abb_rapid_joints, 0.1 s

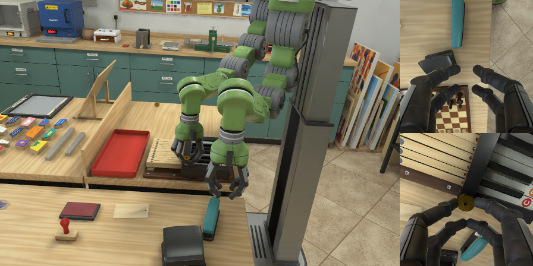R joints -60 43 14 39 141 118 0, 373 308 86, 0 0 -100, -93 -36 0, 20, tips 18 -18 146, 18 18 146, -18 6 142, -18 -6 142. L joints 65 -11 75 52 67 -156 -3, 264 585 172, 0 0 -100, -100 10 0, 18, tips 19 17 147, 18 -17 146, -18 -17 146, -18 17 146. Torso joints 764. Base. Camera 345 1278 677, -1 -90 -45, -100 -2 6
T_ROB_R: MoveAbsJ [-59.9,42.6,14.1,39.0,140.5,117.5,-0.5], vmax, fine, tool0;
T_ROB_R: g_MoveTo 20.4;
T_ROB_R: Set_thumb [18.0,-18.3,146.4];
T_ROB_R: Set_index [18.4,18.1,146.3];
T_ROB_R: Set_middle [-18.4,6.1,142.3];
T_ROB_R: Set_ring [-18.4,-6.2,142.2];
T_ROB_L: MoveAbsJ [64.5,-10.8,75.0,51.6,66.8,-155.9,-3.2], vmax, fine, tool0;
T_ROB_L: g_MoveTo 18.4;
T_ROB_L: Set_thumb [18.6,17.3,146.6];
T_ROB_L: Set_index [18.4,-17.2,146.3];
T_ROB_L: Set_middle [-18.4,-17.4,146.3];
T_ROB_L: Set_ring [-18.4,17.3,146.1];
Set_torso [764.1];
Set_base [0.0,0.0,0.0];

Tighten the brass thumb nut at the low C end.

T_ROB_R: MoveAbsJ [-59.1,46.0,9.7,39.2,141.1,116.5,28.0], vmax, fine, tool0;
T_ROB_R: g_MoveTo 5.3;
T_ROB_R: Set_thumb [18.1,-6.8,142.3];
T_ROB_R: Set_index [18.4,0.5,139.3];
T_ROB_R: Set_middle [-18.4,1.2,140.0];
T_ROB_R: Set_ring [-18.4,-1.3,139.9];
T_ROB_L: MoveAbsJ [64.5,-10.8,75.0,51.6,66.9,-155.9,-3.1], vmax, fine, tool0;
T_ROB_L: Set_thumb [18.6,17.6,146.5];
T_ROB_L: Set_index [18.4,-17.7,146.2];
T_ROB_L: Set_middle [-18.4,-17.4,146.2];
T_ROB_L: Set_ring [-18.4,18.1,146.3];
Set_base [0.1,-0.1,0.0];
